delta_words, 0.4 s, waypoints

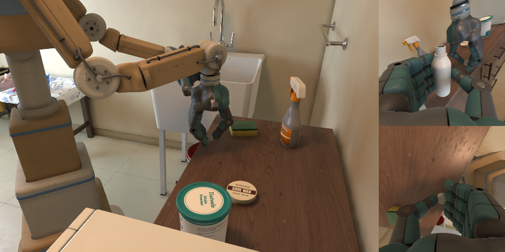R 60 467 828, 1 100 2, -100 1 -6, 15, tips 0 -23 179, 43 17 183, 14 17 183, -14 17 183, -43 17 183. L 67 374 1001, 56 25 -79, -82 33 -48, 37, tips 0 33 179, 43 -30 183, 14 -30 183, -14 -30 183, -43 -30 183. Camera 523, -1 47 88, 100 1 0

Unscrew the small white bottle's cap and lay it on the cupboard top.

R down 24 near 1 tipnear 1 cw 1 close 15t500526488i500487496m500486494r500486494l500488495 L right 0 tipaway 0 close 15t500472491i500513496m500514496r500514496l500514496
